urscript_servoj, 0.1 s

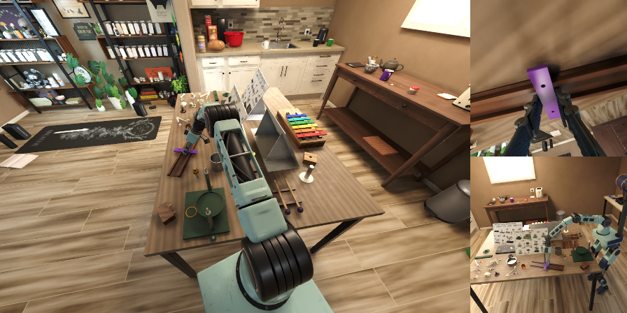R joints 5 67 4 56 32 46 -82, 764 79 833, 28 42 -86, -84 54 -1, 27. Torso joints 354. Base. Camera -6 101 1493, 64 -29 -71, -42 -91 0
servoj([0.0917, 1.1708, 0.0689, 0.9815, 0.5647, 0.7949, -1.4323])
rq_move(205)
set_torso([0.354])
set_base([0.000, 0.000, 0.0000])

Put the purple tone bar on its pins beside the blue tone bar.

servoj([0.0934, 1.1640, 0.0696, 0.9896, 0.5645, 0.7941, -1.4338])
rq_move(255)
set_base([0.000, 0.000, 0.0001])
